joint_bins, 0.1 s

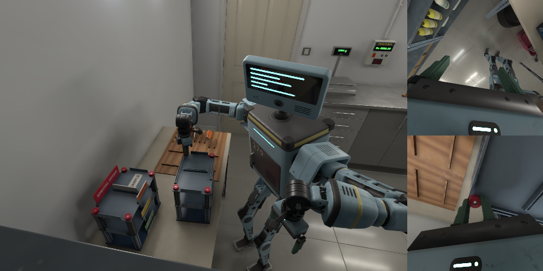R joints 101 47 -79 106 -88 100 -122, 450 -230 261, 1 0 -100, -3 100 0, 26. L joints 22 109 4 131 113 -88 40, 286 392 317, 0 0 -100, 0 -100 0, 110. Torso joints 498. Base. Camera 694 672 1032, -30 -76 -58, -93 37 0

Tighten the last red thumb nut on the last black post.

128 128 128 128 128 128 128 0 128 128 128 128 128 128 128 255 128 128 128 128
